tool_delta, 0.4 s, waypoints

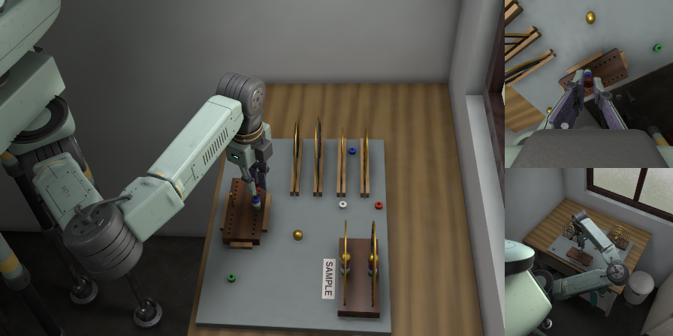R -94 999 870, 0 100 -1, -59 0 -81, 14. Base. Camera 1126, -7 74 67, 100 10 0

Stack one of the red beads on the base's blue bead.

R499498508500500500495 B500500500
